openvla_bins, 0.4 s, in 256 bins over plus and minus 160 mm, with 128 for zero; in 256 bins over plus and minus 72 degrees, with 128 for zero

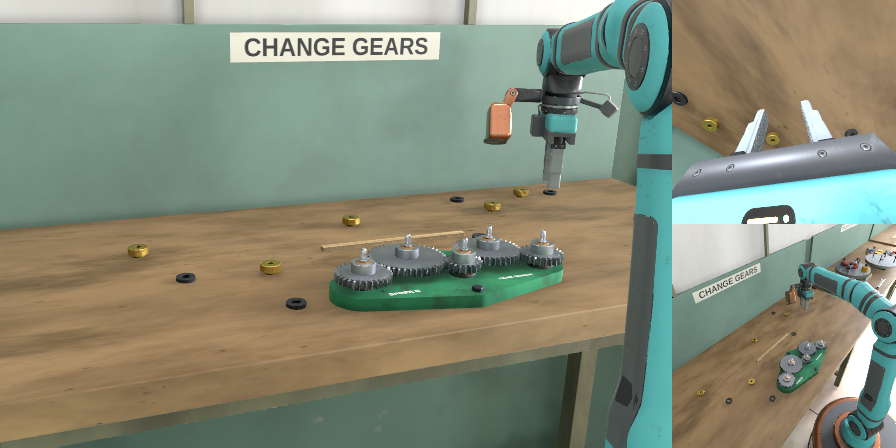R 394 -84 1371, -2 95 30, -11 29 -95, 47. Base. Camera 408, 2 -95 -30

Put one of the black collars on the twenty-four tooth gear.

152 115 206 129 104 120 110 128 128 128
